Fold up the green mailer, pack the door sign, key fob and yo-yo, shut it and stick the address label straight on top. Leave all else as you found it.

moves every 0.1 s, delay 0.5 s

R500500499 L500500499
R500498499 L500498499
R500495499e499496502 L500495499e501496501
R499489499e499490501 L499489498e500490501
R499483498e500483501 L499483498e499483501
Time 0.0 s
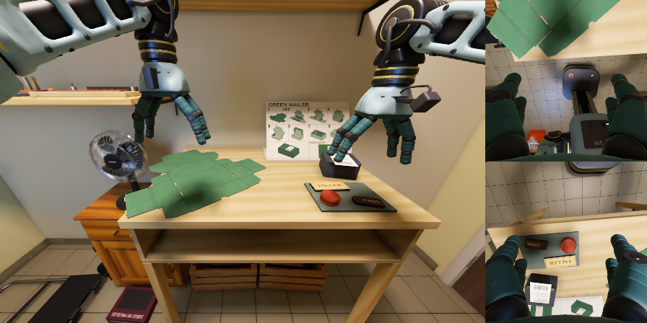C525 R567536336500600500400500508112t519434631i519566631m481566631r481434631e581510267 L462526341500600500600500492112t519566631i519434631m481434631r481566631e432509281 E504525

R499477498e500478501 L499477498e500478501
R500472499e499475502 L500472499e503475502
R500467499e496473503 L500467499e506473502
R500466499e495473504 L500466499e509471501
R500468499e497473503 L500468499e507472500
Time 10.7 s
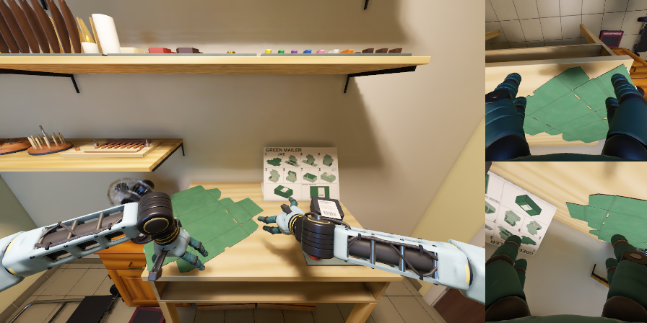C525 R533606362490558581407524472112t519434631i519566631m481566631r481434631e606567281 L454618334502598521400500508112t519566631i519434631m481434631r481566631e387569284 E504525

R503504483490508502500
hold
hold
hold
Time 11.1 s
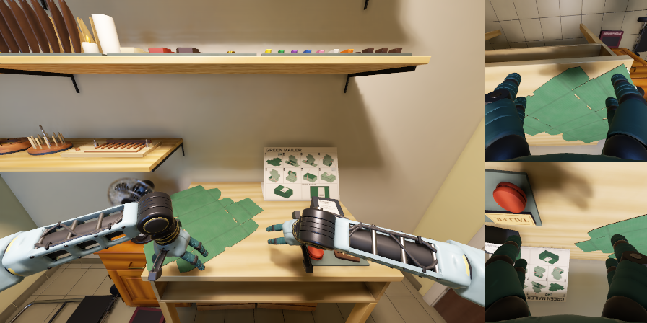C525 R538614348501582557400503499112t519434631i519566631m481566631r481434631e605570281 L454618334502598521400500508112t519566631i519434631m481434631r481566631e387569284 E504525

hold
hold
hold
R500499498
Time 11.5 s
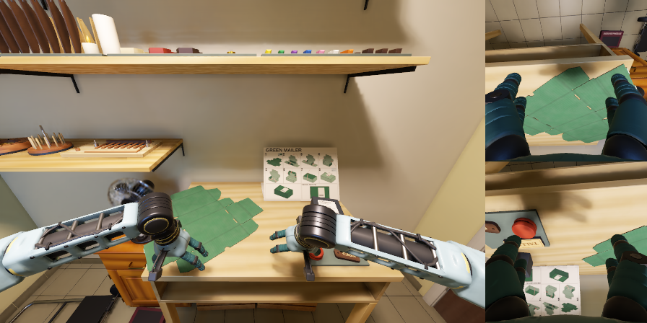C525 R539616343504588547400500508112t519434631i519566631m481566631r481434631e605570281 L454618334502598521400500508112t519566631i519434631m481434631r481566631e387569284 E504525

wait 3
B501500500
B508501502
R501499499 B518502505
L500501502499500500500 B530504507
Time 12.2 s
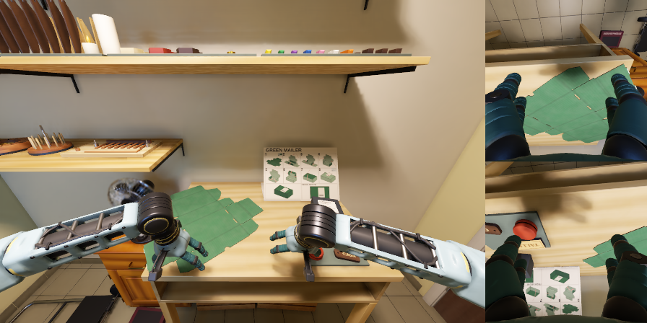C525 R539616342504588547400500508112t519434631i519566631m481566631r481434631e605570281 L454618334502598521400500508112t519566631i519434631m481434631r481566631e387569284 E504525

R500501503499500500500 B539505509
B546505511
B550506512
B551506512
B549506512
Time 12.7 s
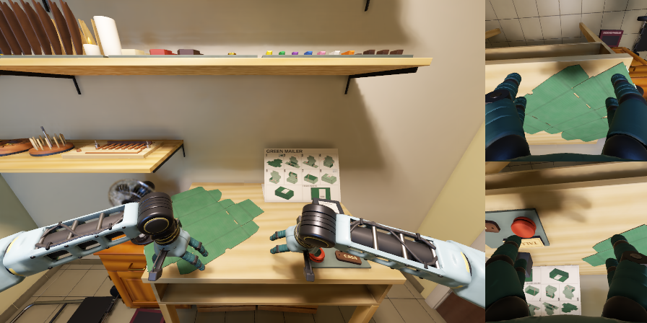C524 R540615343504588547400500508112t519434631i519566631m481566631r481434631e605571285 L454617335502598522400500508112t519566631i519434631m481434631r481566631e387569288 E504525

B545505511
B538505509
B528504507
R500499497 B516502504
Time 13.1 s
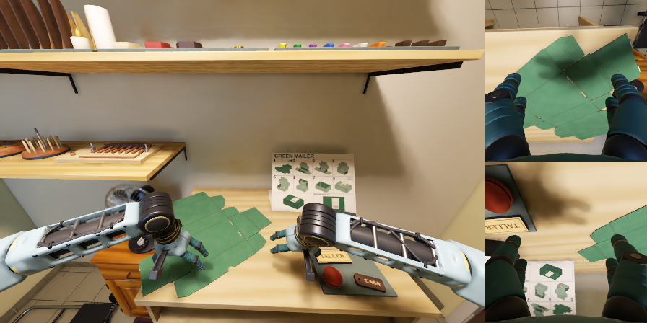C525 R540616342504588547400500508112t519434631i519566631m481566631r481434631e605570284 L454618335502598520400500508112t519566631i519434631m481434631r481566631e386569287 E504525

hold
hold
hold
hold
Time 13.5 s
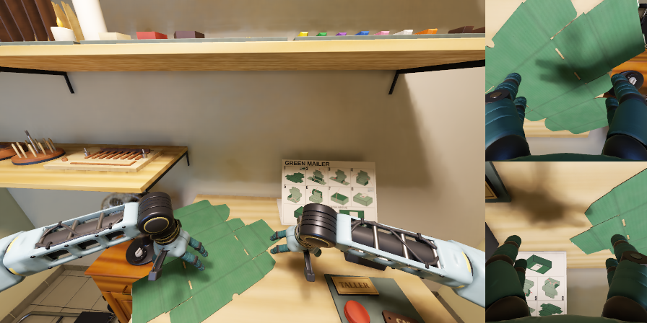C525 R540616341504588546400500508112t519434631i519566631m481566631r481434631e605570281 L454618334502598520400500508112t519566631i519434631m481434631r481566631e386569284 E504525

hold
hold
hold
hold
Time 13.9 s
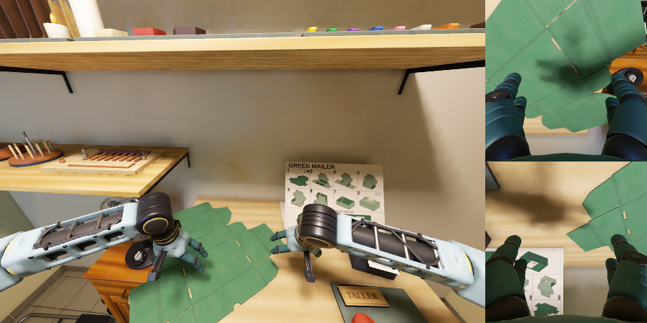C525 R539615342504588547400500508112t519434631i519566631m481566631r481434631e605570281 L454617334502598521400500508112t519566631i519434631m481434631r481566631e387569284 E504525

hold
hold
hold
E499504
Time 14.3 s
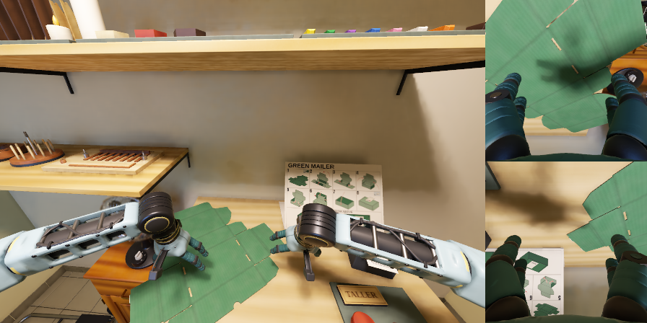C525 R539616342504588546400500508112t519434631i519566631m481566631r481434631e605570281 L454618334502598520400500508112t519566631i519434631m481434631r481566631e387569284 E504525

E497524
E493555
E489586
E487604
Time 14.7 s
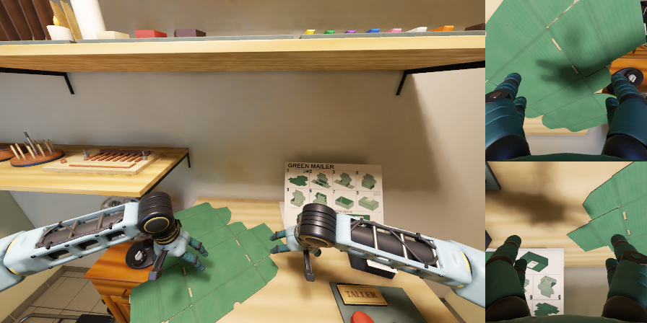C525 R539616342504588547400500508112t519434631i519566631m481566631r481434631e605570281 L454618334502598520400500508112t519566631i519434631m481434631r481566631e387569284 E504525

E487603
E490581
hold
hold
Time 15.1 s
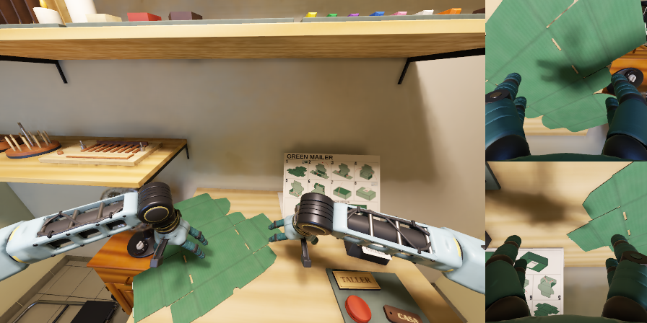C532 R537613343503588547400500506112t519434631i519566631m481566631r481434631e604568283 L452616334501598520400500506112t519566631i519434631m481434631r481566631e386566283 E503532

hold
hold
hold
hold
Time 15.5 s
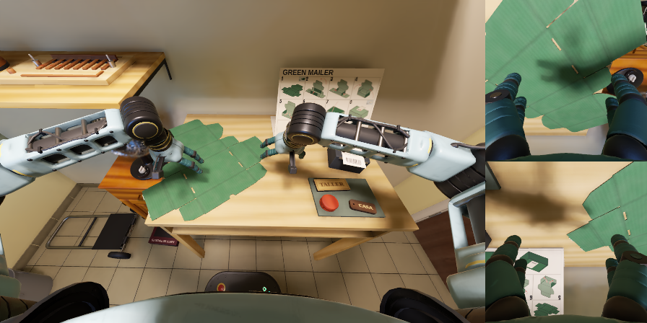C555 R531607348500588547400500500112t519434631i519566631m481566631r481434631e601561292 L446609334500598521400500500112t519566631i519434631m481434631r481566631e384560279 E500555

hold
R493502511502496501500t500509500i500491500m500491500r500509500 L492500500501499502500t500490500i500510500m500510500r500490500
R486504523505491502500t500512500i500488500m500488500r500512500 L483502501502499505500t500488500i500512500m500512500r500488500
R480506532507488502500t500511500i500489500m500489500r500511500 L476503502503498507500t500489500i500512500m500511500r500488500
R478506535508487502500t500511499i500489499m500489499r500511499 L473503503503498507500t500489500i500511500m500511500r500489500
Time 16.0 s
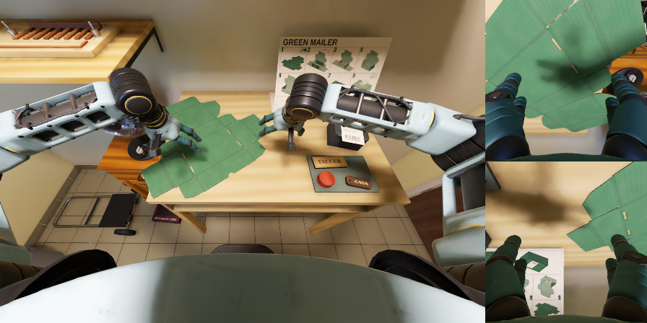C558 R531606349500588547400500500112t519434631i519566631m481566631r481434631e601561293 L446608334500598521400500500112t519566631i519434631m481434631r481566631e383559279 E500558

R477506535508486502500t500511500i500489500m500489500r500511500 L473503503503498507500t500489500i500511500m500511500r500489500
R477506535508486503500t500511500i500489500m500489500r500511500 L473503502503498508500t500489500i500511500m500511500r500489500
R477506536508486503500t500512500i500488500m500488500r500512500 L473503502503498508500t500489500i500511500m500511500r500489500
R477506536508486503500t500512500i500489500m500489500r500511500 L474503502503498508500t500498500i500503500m500503500r500497500
R477506536508486503500t500512500i500489500m500489500r500511500 L474503503503498508500t500489499i500516499m500516499r500484499
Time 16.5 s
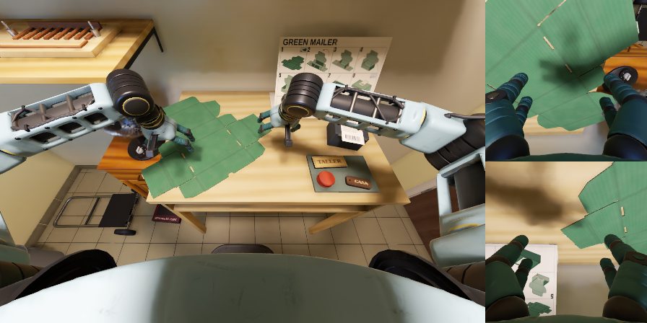C558 R526607356494586551400499491093t519446631i519555631m481555631r481445631e597562295 L440609335495597523400495498093t519554631i519446631m481445631r481555631e381559276 E500558

R477507536509486503500t500512500i500488500m500488500r500512500 L474503503504498508500t500498500i500504500m500504500r500496500
R477507536509486503500t500505500i500488500m500488500r500512500 L474503503504498508500i500502500m500502500r500498500
R477506535509486503500t500505500i500495500m500495500r500505500 L474503502503498507500t500502500i500497500m500498500r500502500
R477506535508486503500t500503500i500494500m500494500r500506500 L474503502503497507500r500502500
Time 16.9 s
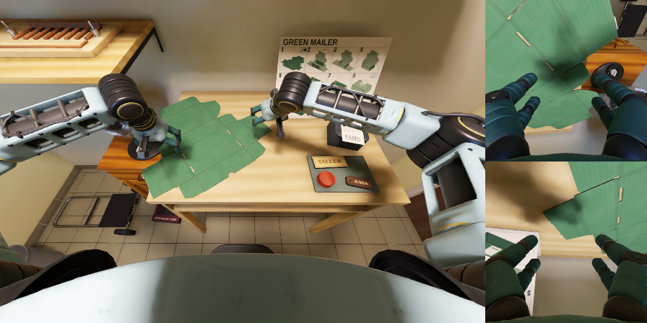C558 R518609368484582556403498475067t519459631i519542631m481542631r481458631e592565298 L431610336486596525401487496068t519541631i519457631m481457632r481543631e379559273 E500558

R478506535508486503500t500505499i500495499m500495499r500505499e471505510 L474503502503497508500
R478506536508487503500t500510497i500485496m500485496r500515496e468505509 L475504503503498508500
R479505534508488503500t500504499i500494499m500494499r500506499e465506509 L476503503503498507500
R485503524507491502500t500498501i500501501m500502501r500498501e473504507 L483502501502499505500
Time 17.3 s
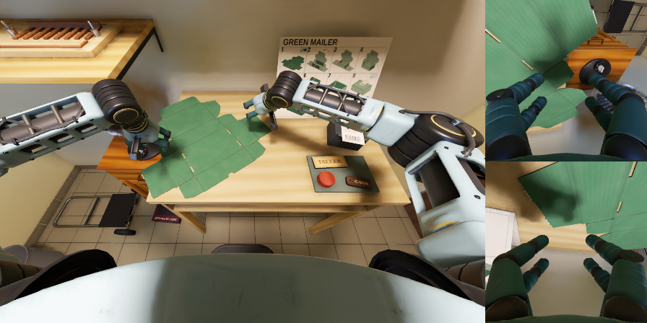C558 R510612381472576559408497460043t519471631i519530631m481530631r481470631e585567301 L422611337478593529403479493059t519538631i519463631m481463631r481537631e378559269 E500558

Ri500506502m500506502r500494502
hold
L501499499
R501499499m500501500r500499500
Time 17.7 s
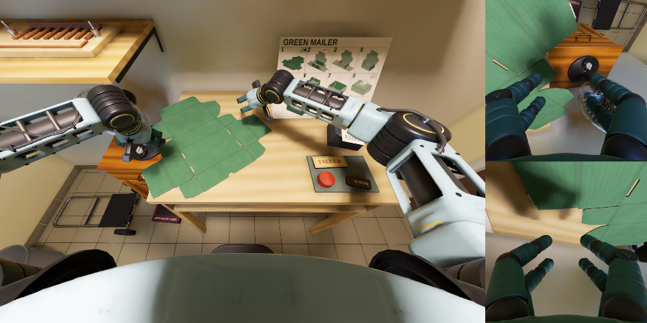C558 R502614393461570559416498446027t519478630i519521630m481521630r481479630e575569305 L413613338469590531405471490060t519538631i519462631m481462631r481538631e377559266 E500558

hold
R499507501 L500506502
R499518504 L498517506
R498528507 L497527508
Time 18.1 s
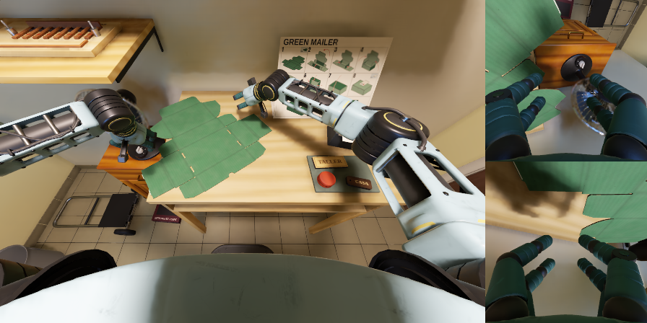C558 R499614397456567560419500441034t519475631i519525631m481525631r481475631e572569305 L410613339466589532406468489060t519538631i519462631m481462631r481538631e376559265 E500558

R498531507500501500500 L497531509
R499530506 L498530507
R499526502 L499526504
R501522500 L500521501
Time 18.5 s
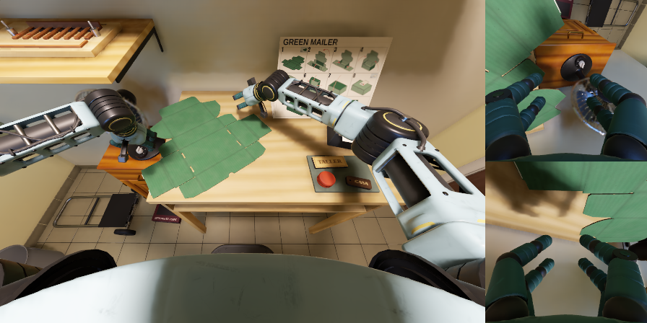C558 R499616398456567560419500441035t519474631i519525631m481525631r481475631e571570305 L410614339466589532406468489060t519538631i519462631m481462631r481538631e377560266 E500558

R502518498 L501517499
R504512496499501500500 L503512497
R507506492499501499500 L504507494
R512502485497503498500 L506502494e501497503
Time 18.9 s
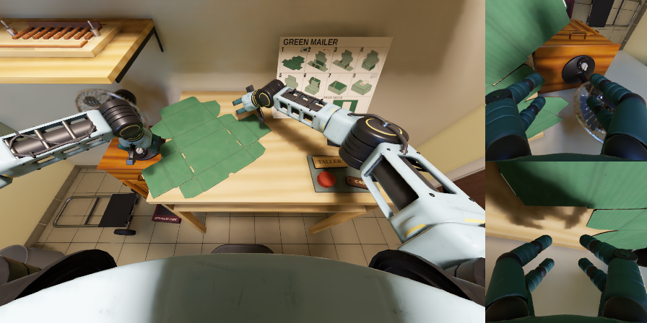C558 R498626400456567560419500441035t519474631i519525631m481525631r481475631e565575305 L409624342466589531406468488060t519538631i519462631m481462631r481538631e378563268 E500558

R518502478495505496500 L508501496499500500500e503499506
R526502471492509495500 L510500499497501500500e505499510
R532503465488513493500i500501500 L511500502496500500500i500494500
R537503459485515492500 L512500504496500500500i500491500
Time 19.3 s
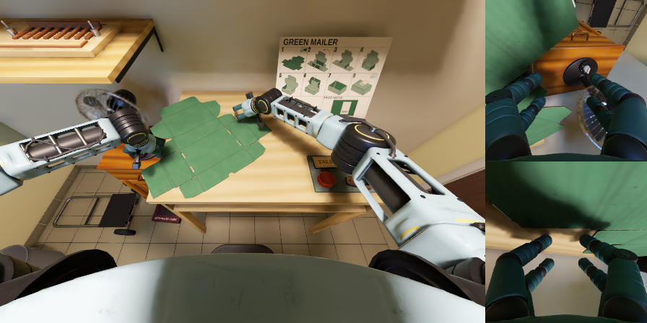C558 R498631400457567560419500442035t518474631i519525631m481525631r481475631e564577304 L409630343466589532406468489060t519538631i519463631m481462631r481538631e378564269 E500558

R541503453483517492500e534488493 L515500506495500500500i500489500
R543504449481519492500 L517501507495500500500i500487501
R544504444480520492500t501500500 L520501507495500501500i500487501
R543504443479520493500 L521501507495500501500i500486501
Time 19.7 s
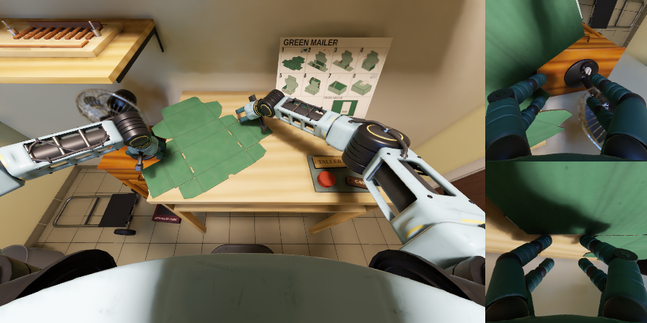C558 R504631394463572559415500447035t518474631i519525631m481525631r481475631e574575303 L411631342466589530406468489053t519538631i519469631m481462631r481538631e380564271 E500558

R540504443479519494500t501499500 L522501507495500500500i500485501
R537505446480518496500 L522501506495500500500i500485500
R533505448481517497500i500499500 L522502505496500500500i500484500
R529504454483514498500 L521502504496500501500i500484500
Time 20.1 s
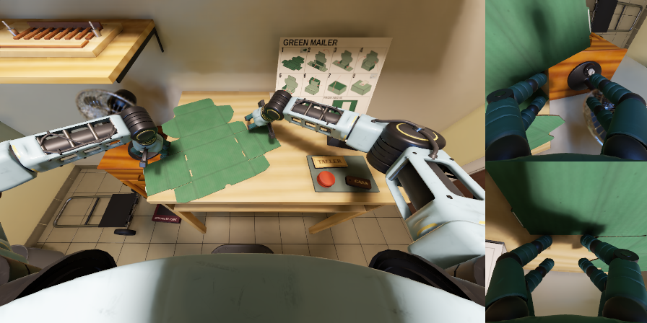C558 R516632379480584550406499465035t518475631i519526631m481525631r481475631e585572301 L415630344466591525406467491055t519538631i519468630m481462631r481538631e383564277 E500558

R523504462486512498500t501498501 L518502503i500484500
R516503472490508499500 L514502502498500500500i500483500
R511503481493506499500t500497501e507496496 L509502501
R506503488 L506502500
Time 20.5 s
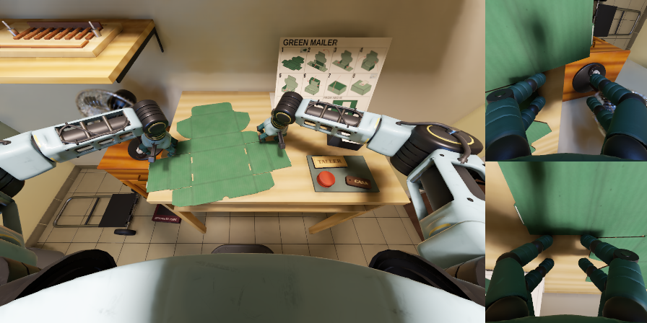C558 R529633361494594533401499486034t519476631i519526631m481525631r481475631e594570297 L421630346466592520406467493056t519538631i519466631m481462631r481538631e387566283 E500558

Li500483499
Ri500501500 Li500482499
hold
R502502498 Li500482499
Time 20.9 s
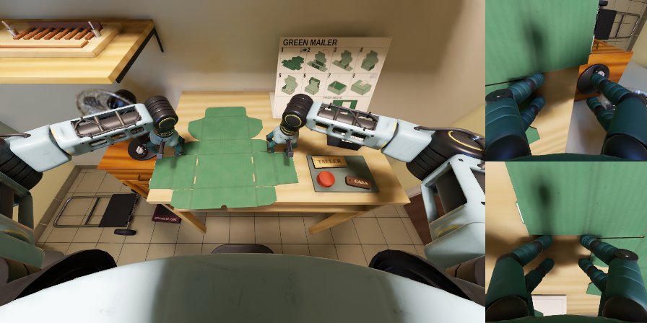C558 R536633349499598520400500498033t519475631i519525631m481525631r481475631e598570294 L426630347466593517406467495058t519538631i519464631m481462631r481538631e390566286 E500558

Ri500502500 Li500482499
Li500481499 B499500500
B490500500
Ri500503501 B475500500
